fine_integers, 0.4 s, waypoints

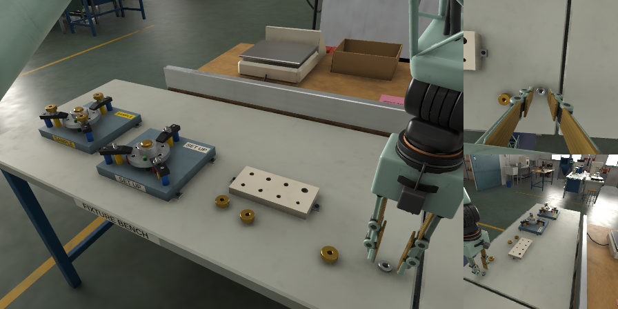R 769 -247 44, 0 0 -100, -6 -100 0, 41. Base. Camera 287 -204 579, 69 43 -58, 50 -86 -5
76912,-24740,4405,-31355,972,32,4052,0,0,0

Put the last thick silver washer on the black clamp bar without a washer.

77067,-24783,2632,-31385,969,34,4053,6,19,-1
